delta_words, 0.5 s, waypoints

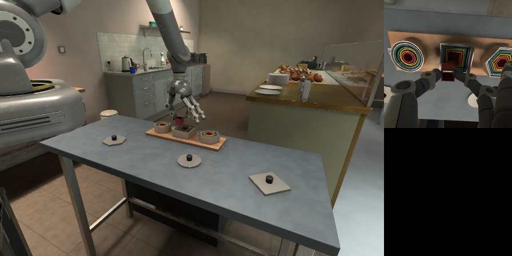R -59 305 899, -1 100 0, 90 1 -44, 25, tips 0 -25 176, 30 115 165, 0 24 178, -30 109 168. Base. Camera 1271, 0 38 93, 100 0 0

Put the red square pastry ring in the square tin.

R right 23 down 11 away 10 tipaway 0 close 15t500503499i500502498m500494498r500501500 B500500500
